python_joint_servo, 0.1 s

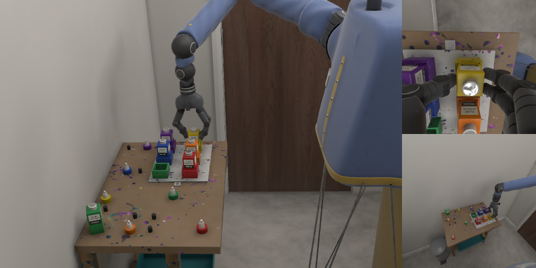R joints 112 53 -126 121 -69 5 -22, 615 -331 83, -5 1 -100, -100 6 5, 40, tips 0 -30 175, 15 31 178, -15 32 178. Torso joints 724. Base. Camera 412 1325 946, 9 -88 -46, -100 -7 -6
arm.servo_j([1.949, 0.925, -2.196, 2.114, -1.200, 0.080, -0.389])
arm.gripper.move(0.040)
arm.move_thumb(0.000, -0.030, 0.175)
arm.move_index(0.015, 0.031, 0.178)
arm.move_middle(-0.015, 0.032, 0.178)
torso.move(0.724)
base.move(0.000, 0.000, 0.000)

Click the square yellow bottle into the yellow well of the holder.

arm.servo_j([1.956, 0.928, -2.189, 2.121, -1.209, 0.085, -0.378])
arm.gripper.move(0.043)
arm.move_thumb(0.000, -0.033, 0.175)
arm.move_index(0.015, 0.034, 0.178)
arm.move_middle(-0.015, 0.034, 0.178)
